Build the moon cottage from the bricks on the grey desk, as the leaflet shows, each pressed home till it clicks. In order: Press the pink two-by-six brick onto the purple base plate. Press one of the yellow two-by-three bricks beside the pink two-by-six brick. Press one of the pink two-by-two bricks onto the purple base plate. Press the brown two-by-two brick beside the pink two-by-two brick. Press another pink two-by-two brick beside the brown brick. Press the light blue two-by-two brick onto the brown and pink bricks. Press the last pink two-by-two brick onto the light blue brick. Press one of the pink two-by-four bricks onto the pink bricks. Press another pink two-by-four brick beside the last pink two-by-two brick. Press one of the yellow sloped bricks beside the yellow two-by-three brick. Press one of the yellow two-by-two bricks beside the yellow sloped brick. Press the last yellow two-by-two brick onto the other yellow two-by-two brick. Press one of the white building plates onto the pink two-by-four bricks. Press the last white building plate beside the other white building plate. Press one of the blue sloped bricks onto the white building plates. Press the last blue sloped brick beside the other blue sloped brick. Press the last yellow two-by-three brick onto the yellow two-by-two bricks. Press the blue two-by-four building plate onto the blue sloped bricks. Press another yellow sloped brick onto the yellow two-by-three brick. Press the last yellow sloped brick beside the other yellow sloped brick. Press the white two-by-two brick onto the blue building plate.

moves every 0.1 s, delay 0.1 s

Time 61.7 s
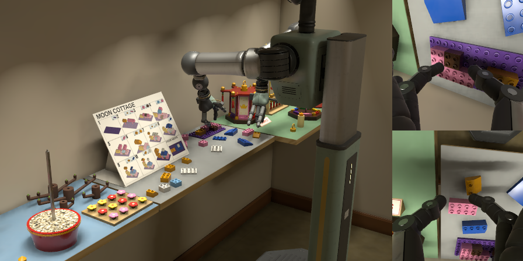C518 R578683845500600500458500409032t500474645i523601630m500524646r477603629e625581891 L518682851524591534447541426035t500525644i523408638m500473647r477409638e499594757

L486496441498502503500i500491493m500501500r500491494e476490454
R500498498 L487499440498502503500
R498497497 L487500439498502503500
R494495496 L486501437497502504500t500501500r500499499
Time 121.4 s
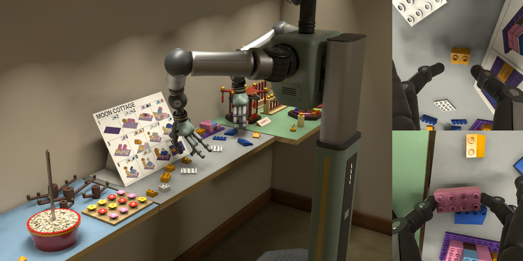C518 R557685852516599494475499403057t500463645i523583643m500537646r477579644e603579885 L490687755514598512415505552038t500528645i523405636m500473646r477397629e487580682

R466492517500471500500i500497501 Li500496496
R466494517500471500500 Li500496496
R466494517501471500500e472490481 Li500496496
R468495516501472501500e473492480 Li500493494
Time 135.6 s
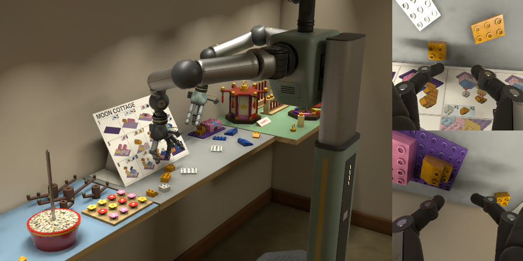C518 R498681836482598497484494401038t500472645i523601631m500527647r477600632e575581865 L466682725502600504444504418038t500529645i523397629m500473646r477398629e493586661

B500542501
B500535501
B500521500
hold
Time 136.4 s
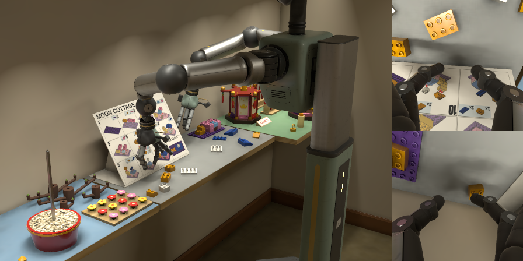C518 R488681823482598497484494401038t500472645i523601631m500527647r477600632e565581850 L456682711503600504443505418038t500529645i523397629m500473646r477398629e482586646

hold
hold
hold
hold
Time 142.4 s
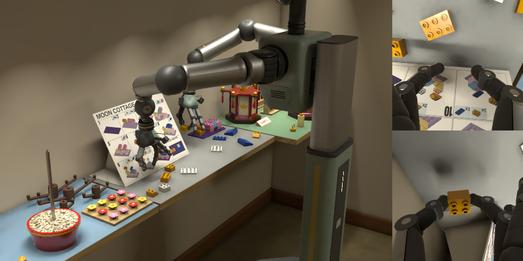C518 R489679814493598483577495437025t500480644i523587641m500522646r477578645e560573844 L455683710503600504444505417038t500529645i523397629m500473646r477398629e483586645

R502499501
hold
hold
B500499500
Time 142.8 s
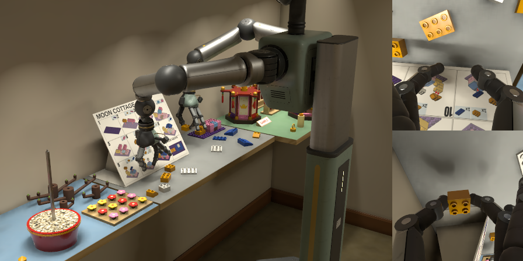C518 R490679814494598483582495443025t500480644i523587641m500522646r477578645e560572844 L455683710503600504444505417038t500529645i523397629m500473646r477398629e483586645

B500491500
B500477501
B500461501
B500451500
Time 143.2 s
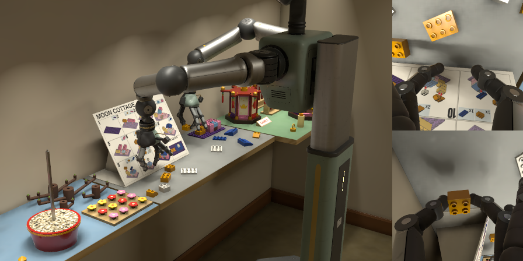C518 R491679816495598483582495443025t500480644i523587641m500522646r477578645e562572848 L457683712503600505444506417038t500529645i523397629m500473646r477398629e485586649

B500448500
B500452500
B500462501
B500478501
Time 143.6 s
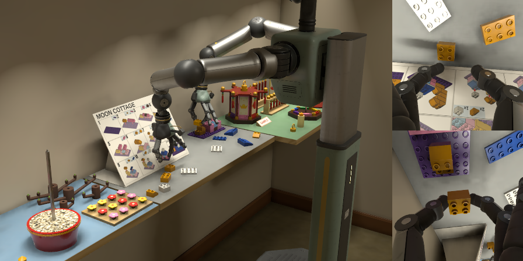C518 R505679836494598482582495443025t500480644i523587641m500522646r477578645e575572866 L470682732503600504444505417038t500529645i523397629m500473646r477398629e497586666

hold
hold
hold
hold
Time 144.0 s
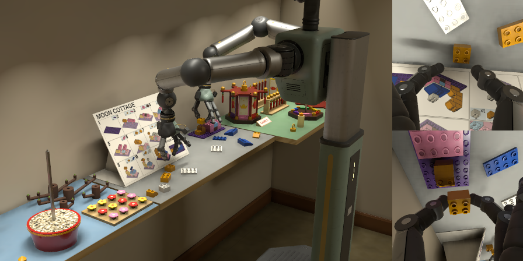C518 R507679839494598483582495443025t500480644i523587641m500522646r477578645e577572870 L473683735503600504444505417038t500529645i523397629m500473646r477398629e501586671

hold
hold
hold
hold
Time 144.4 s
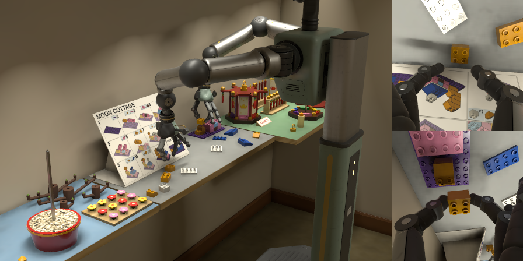C518 R507679840494598483582495443025t500480644i523587641m500522646r477578645e577572870 L473683735503600504444505417038t500529645i523397629m500473646r477398629e501586671

hold
hold
R500501502 L501503500e498506502
R498503504 L500507499
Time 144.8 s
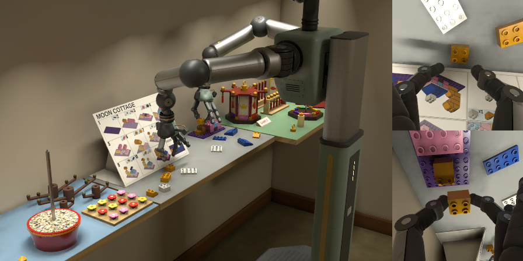C518 R507679839494598483582495443025t500480644i523587641m500522646r477578645e577572870 L473683735503600504444505417038t500529645i523397629m500473646r477398629e501586671

R494505505 L499507499
R491506505 L499506499
R494506504 L501504499
R497503503
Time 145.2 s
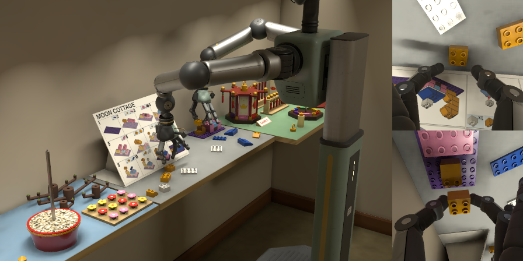C518 R504682841494598483582495443025t500480644i523587641m500522646r477578645e575575868 L472686735503600504444505417038t500529645i523397629m500473646r477398629e501588671

R500501502
hold
L501499500
R501499500500501500500
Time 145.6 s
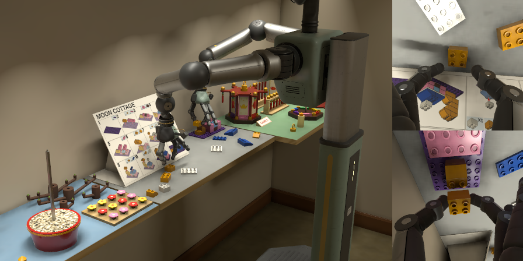C518 R503683842494598483582495443025t500480644i523587641m500522646r477578645e575576867 L472687734503600504444505417038t500529645i523397629m500473646r477398629e501588671

hold
hold
R500502498499499499500t500530485m500451468 L502504501
R498505497499499498500 L503510501500499500500
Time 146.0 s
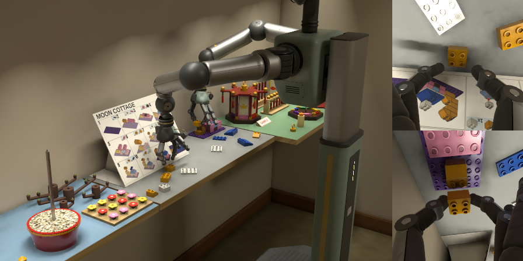C518 R503683842494598483581495442025t500480644i523587641m500522646r477578645e575576867 L472687734503600504444505417038t500529645i523397629m500473646r477398629e501588671

R499508499499500499500 L502514501
R501510501 L501514500
R502510502 L502510500
R502507501500500500500 L502506501
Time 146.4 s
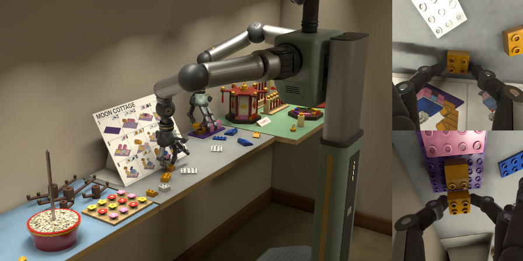C518 R502687841496598481582492443025t500480644i523587641m500522646r477578645e573579865 L472693735503600504445505417038t500529645i523397629m500473646r477398629e500590672

R502505500
R502505500
R502505500
R502505501 L501499500
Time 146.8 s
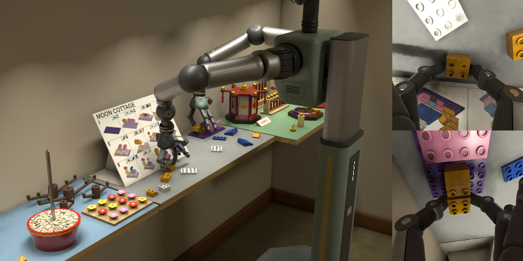C518 R502690841496598481582492443025t500480644i523587641m500522646r477578645e572581865 L473694735503600504445505417038t500529645i523397629m500473646r477398629e500591673

R502507501
R502508501
R502508501
hold
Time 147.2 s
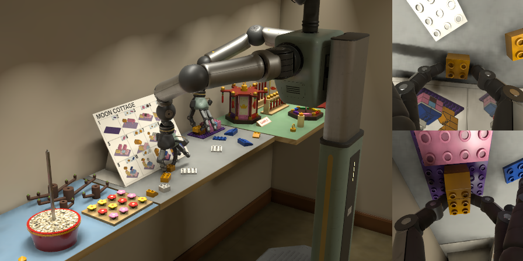C518 R502691841496598481582492443024t500480644i523587641m500522646r477578645e572582864 L473694735503600505445505417038t500529645i523397629m500473646r477398629e500591673

R502503501
R502502501
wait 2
R502501501t500516494m500472488 Lt500497500m500503500
R502500501t500499500m500499500 Lt500493500m500506500
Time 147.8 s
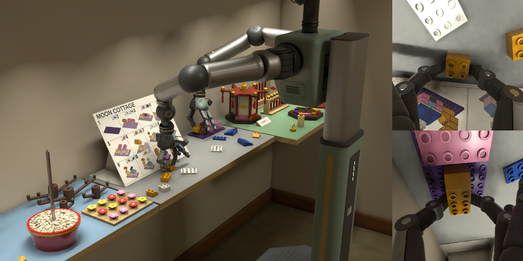C518 R502691841496598481582492443025t500480644i523587641m500522646r477578645e572582865 L473694735503600504445505417038t500529645i523397629m500473646r477398629e500591673

Rm500500501 Lt500490500m500510500
R502499500m500499500 Lt500496499m500506499
R502497500t500499500m500499500 Lt500486495i500503502m500522492r500504503
R502495500m500500499 L502498500t500475488i500505505m500538479r500506505
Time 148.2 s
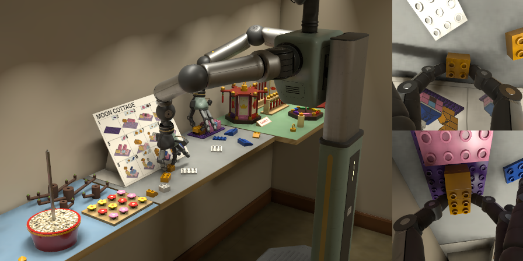C518 R502690842496598481582492443029t500478644i523587641m500525647r477578645e572582865 L472694735503600504445505417028t500524645i523397629m500478647r477398629e500591673

R502491500t500495500i500501499m500503499r500502499 L502493500t500468483i500506505m500545471r500506505
R503486500t500489500i500508494m500508499r500513493 L503488501t500469484i500506505m500544472r500506505
R508478499501497500500t500485500i500511492m500511500r500517490 L508483508500504500500t500468484i500506505m500545472r500506505
R517474498502493499500t500489500m500508500r500517489 L515481516500510500500i500507505r500507505
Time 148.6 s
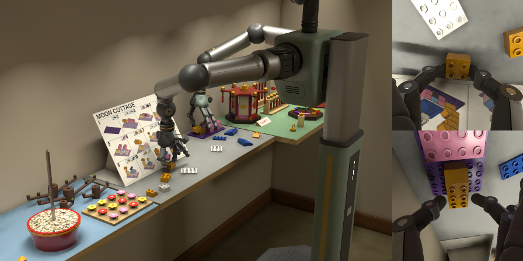C518 R503686842496598482582492443039t500472645i523590639m500529646r477584642e573579865 L473691735503600504444505417025t500522644i523404635m500480646r477405635e500590672

R535480496504489499500i500509493m500504500r500513490 L525483527500516500500i500507505r500507504
R551490493504487499500t500498500r500509493e521477518 L534488537500519500500r500506504
R560499493504486499500i500504496r500506495 L536491545500521500500i500505503r500506504
R562505493505485499500 L534493549500521500500r500507504e482496545
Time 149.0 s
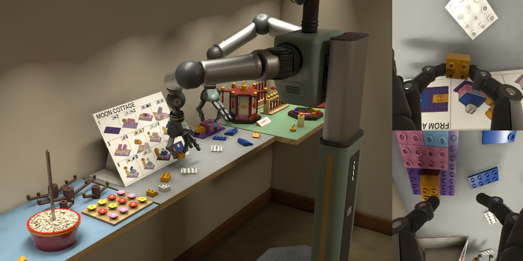C518 R520679839500599487590494458053t500464645i523601631m500535646r477601631e580569871 L484685748504600504426505433025t500522644i523411640m500480646r477412640e497588677

R560508492505485500500i500502498 L529494550500521500500m500546471r500504502
R556508492504486500500i500502498r500502498 L526494552500521500500i500503502e485491557
R546508493504486500500 L522494554500520499500i500503502r500502501e489488561
R535508495505486500500i500504496 L518494555500520500500e494490562
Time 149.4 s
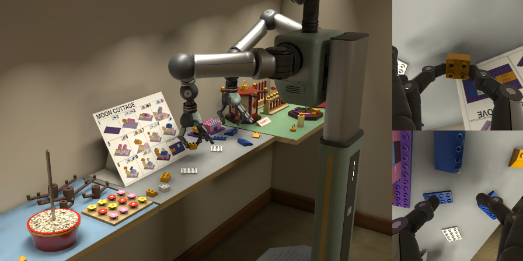C518 R544682837501600494598497478053t500464645i523599632m500535646r477601631e589565879 L496683771505600502408505461025t500522644i523415642m500480646r477417643e490586699

R522508496504488500500i500504496 L515495556500521500500i500501500r500503501e499490563
R512507498503491500500e497507500 L512495556500521500500e505485563
R505505499 L508494557501520500500e510488561
R502501500 L506494558501521500500i500502501r500502501e514493559
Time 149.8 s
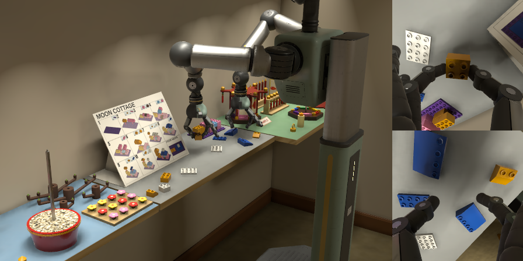C518 R553686835501600500600499494053t500464645i523599632m500535646r477601631e590565879 L502681796505600500401505491025t500522644i523417643m500480646r477420644e489580727

L504494559501521500500
L501495557501520501500t500469485i500504502
R501500499 L498496554500520501500
L496496551500521500500
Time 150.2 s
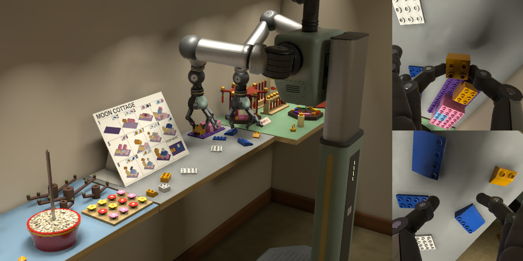C518 R553686836501600500600499494053t500464645i523599632m500535646r477601631e590566879 L503679822505600498403506523025t500522644i523419644m500480646r477422645e497578753

L497498542501521500500
L497500533501520501500
L498503520501517501500
L499504510501512500500
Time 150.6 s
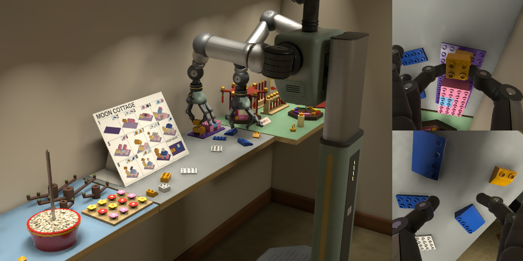C518 R553686836501600500600499494053t500464645i523599632m500535646r477601631e590566879 L502679840505600496414506551025t500522644i523420645m500480646r477422645e510579773

L499503503501506500500
L499500499501502501500
L501499498
hold
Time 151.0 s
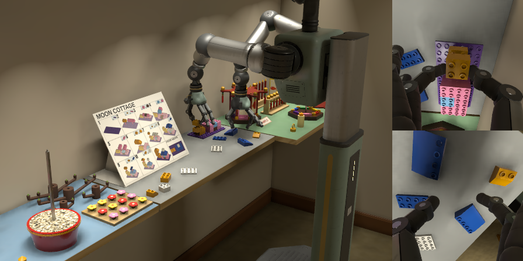C518 R553686836501600500600499494053t500464645i523599632m500535646r477601631e590566879 L501680841504600497419505559025t500522644i523420645m500480646r477422645e513580776

hold
hold
L500500498
R500500498 L500500497
L500499497
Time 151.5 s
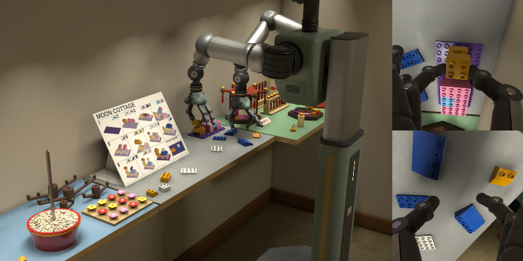C518 R553686836501600500600499494053t500464645i523599632m500535646r477601631e590566879 L501680841504600497419505558025t500522644i523420645m500480646r477422645e513579776

hold
hold
hold
L501503499499500499500
L502506500498500499500
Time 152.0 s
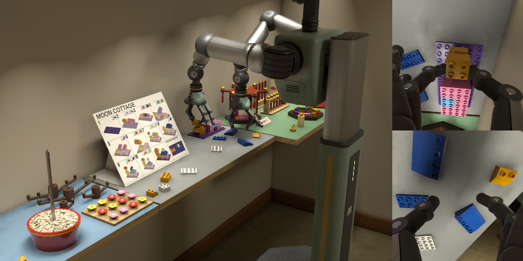C518 R553686836501600500600499494053t500464645i523599632m500535646r477601631e589566879 L501680841504600497419505558025t500522644i523420645m500480646r477422645e512579775

L502506500
L501506499
L501506498
L501505498
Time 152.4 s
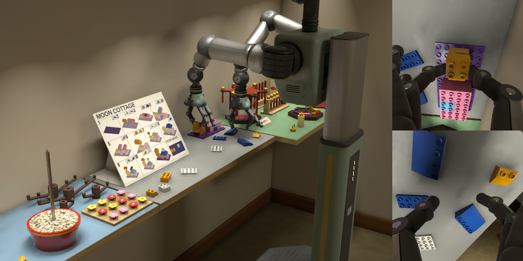C518 R553686836501600500600499494053t500464645i523599632m500535646r477601631e589566879 L501683841505600495419507558025t500522644i523420645m500480646r477422645e515582778

R500499499 L501507498
L501508498
L501507498
hold
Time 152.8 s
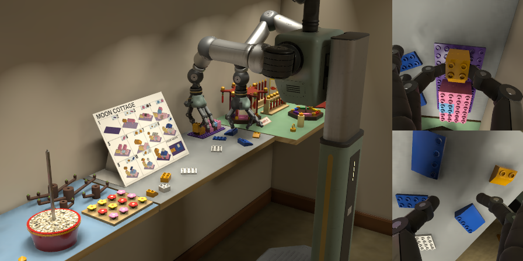C518 R553686835501600500600499494053t500464645i523599632m500535646r477601631e589566879 L501684841505600495419507558025t500521643i523420645m500479645r477422645e515583778

L501504498
L501502498
hold
hold
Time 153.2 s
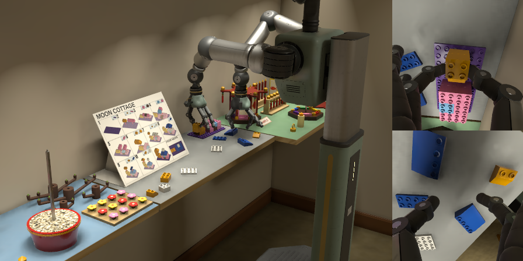C518 R553686835501600500600499494053t500464645i523599632m500535646r477601631e589566879 L501684841505600495419507558025t500521643i523420645m500479646r477422645e515583778

hold
Rt500498501m500502501
Rt500488504m500511503
Rt500477504m500525503
Rt500467501m500534500
Rt500469497m500529497
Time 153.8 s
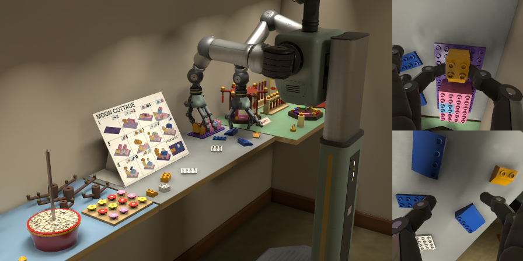C518 R553686835501600500600499494072t500455648i523599632m500545649r477601631e589566879 L501684841505600495419507558025t500521643i523420645m500479646r477422645e515583778

Rt500479497
Rt500488497
hold
Rt500498499
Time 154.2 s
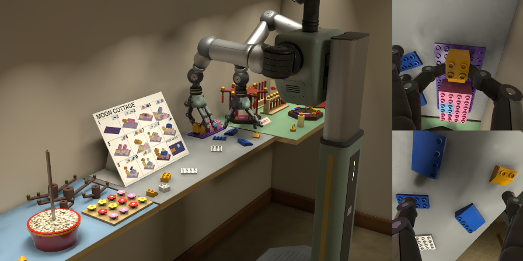C518 R553686835501600500600499494126t500426646i523599632m500573647r477601631e589566879 L501684841505600495419507558025t500521643i523420645m500479646r477422645e515583778

Rt500503499i500504497m500496500r500501499 L501502498t500484494m500526489
Rt500506499m500493500 L501500498t500501500m500501500
Rt500509499m500490500 Lm500500501
Rt500510500m500490500r500502498 L501500498m500499500
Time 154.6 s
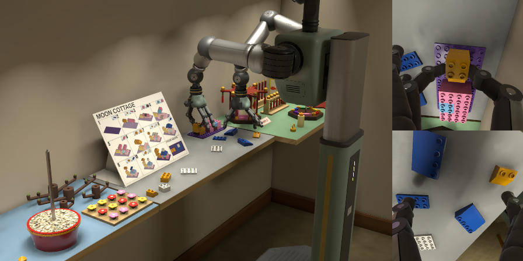C518 R553686836501600500600499494124t500428645i523601631m500570647r477601631e589566879 L501684841505600495419507558026t500522644i523420645m500479646r477422645e515583778

Rt500510500m500489500 L501499498t500501500
Rt500509500m500489500 L501496498m500500499
Rt500507500m500489500 L501492498t500505500i500499499m500496499r500498499
Rt500506500m500489500 L501488499t500510501i500488493m500491500r500487493
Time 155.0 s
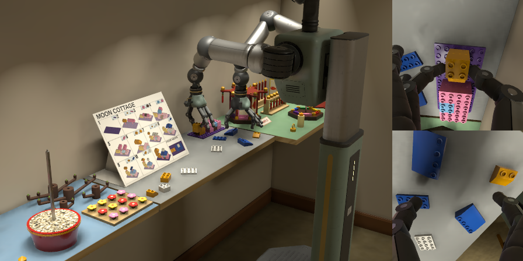C518 R553686836501600500600499494100t500439645i523602629m500557647r477600631e589566879 L501684841505600495419507558030t500524644i523420645m500476646r477422645e515582778

Rt500506499m500489497 L501484493500496500500t500513501i500484490m500488501r500482489
Rt500507499m500488493 L502481481500489500500t500509501i500482488m500492501r500481488
Rt500508500m500488489 L502484466500481500500i500488491r500487491
Rt500509499m500495493 L503492450500473500500i500491493r500492493
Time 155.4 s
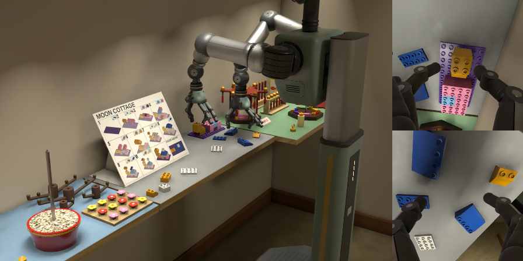C518 R553686836501600500600499494079t500446645i523603629m500543644r477600631e589566879 L502677838505600496415507552050t500534645i523407637m500467647r477407636e510578773

R499498497t500509496m500496493 L503499440500469500500r500496496
R498496495t500509493 L502503434500468500500e469498438
R494496490t500509490 L502505434500468500500r500496496e476497438
R488498482t500506493 L502506434500468500500i500499499r500496496e482504439
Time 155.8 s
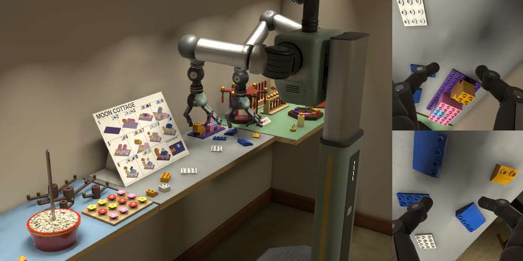C518 R552685835501600500600499494062t500456642i523603629m500535635r477600631e589566879 L502676814505600499401505510052t500536645i523398630m500466647r477402633e495576747

R481500472t500504494 L500506433499468501500
R475501462t500503496 L498506434499468501500
R471501458t500502502i500499501m500494499r500502498 L496506435499469500500
R470501456t500498502i500500499m500500501 L495506435499469500500r500496496
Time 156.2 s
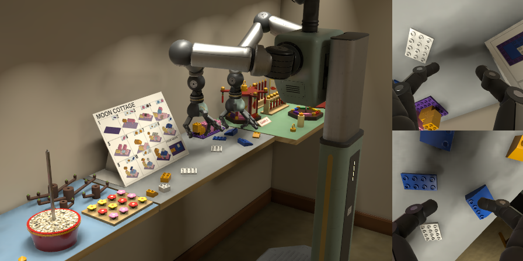C518 R544685823502600500600498494053t500464634i523603629m500534634r477600631e579568870 L502679785504600501408504462052t500536645i523398629m500466647r477402633e489579718

R471502456500499500500t500500501i500500499m500499500 L493506436499468500500e509506436
R472502458t500500497i500501499m500503500r500504496e474508460 L492505437499468501500r500494494e514505437
R476503464m500502500r500504496e479508463 L490505439499468501500e518507439
R481504472t500500498e484509471 L488506443499469500500e524506445
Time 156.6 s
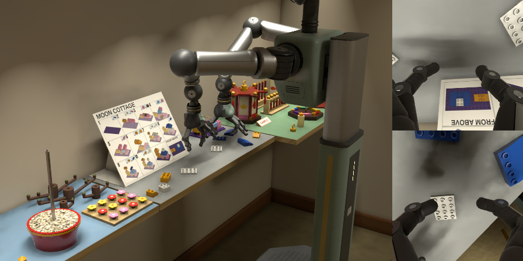C518 R531686804502600500600498495052t500464634i523602629m500533634r477599632e566572853 L498682756502600502436503423052t500536645i523397629m500466647r477402633e493582688

R487506481r500503498e490509481 L489507451498469500500r500496496e521507456
R493507489e494507488 L491508460498468501500
R497505496r500503497 L494508473498472501500
L497507485499478501500
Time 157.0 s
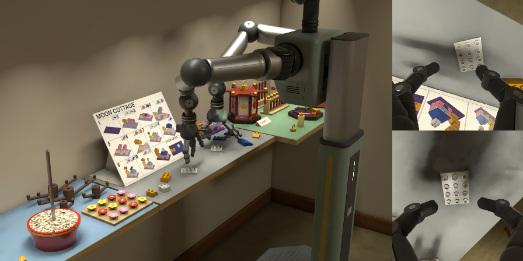C518 R524689794502600500600498495053t500464632i523603629m500534634r477601630e561575843 L493686733501600502485502401052t500536645i523397629m500466647r477401633e504586665

Rr500501499 L499505493499485500500
Lr500496496
hold
hold
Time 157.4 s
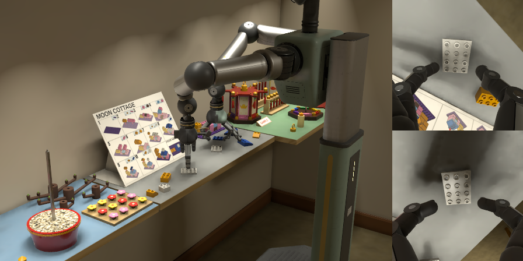C518 R524690794502600500600498495053t500464632i523603629m500534634r477603629e561575843 L492688730501600501503501400052t500536645i523397629m500466647r477402633e505586664

hold
Lr500496496
R502499501 L502499502
hold
R502499501
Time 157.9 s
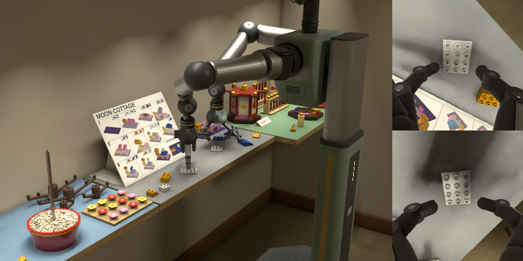C518 R524690794502600500600498495053t500464632i523603629m500534634r477603629e561575843 L492688730501600501502501400052t500536645i523397629m500466647r477402633e505586664

Lr500494494
hold
R501501500
R502507500500500501500 Lr500496496
R502515500
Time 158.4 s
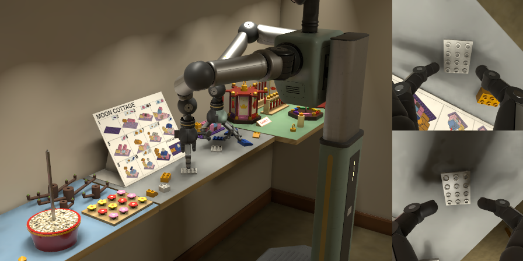C518 R524690794502600500600498495053t500464632i523603629m500534634r477603629e561575843 L492688730501600501502501400052t500536645i523397629m500466647r477401632e505586665

R502518501
R501519501
R501515500
R501510500 Lr500496496
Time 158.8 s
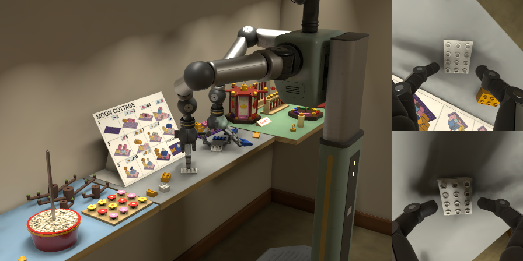C518 R524697794501600500600499495053t500464632i523603629m500534634r477603629e560581843 L492688730501600501502501400052t500536645i523397629m500466647r477402633e505586665

R502505500
hold
hold
Lt500503501m500498501r500496496
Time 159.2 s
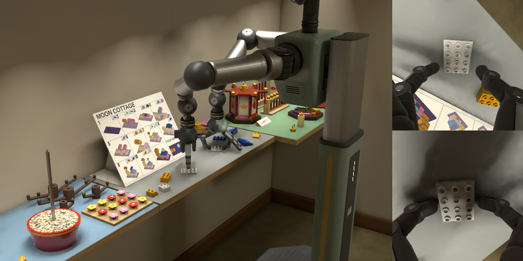C518 R524700794501600500600499495053t500464632i523603629m500534634r477603629e560583842 L492688730501600501502501400052t500536645i523397629m500466647r477402633e505586665

Rt500500501 Lt500512503m500488502
Lt500523504m500474503
Lt500533501m500466500r500498498
Lt500531498m500471498
hold
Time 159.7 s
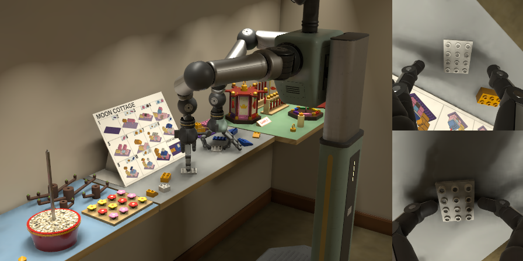C518 R524700794501600500600499495053t500464632i523603629m500534634r477603629e560583842 L492688730501600501502501400104t500560649i523397629m500438650r477403634e505586665

Lt500511497m500492498r500497498
Lt500505498
Lm500499499r500496497
Rt500504497m500497497 Lt500498499m500503499r500495496
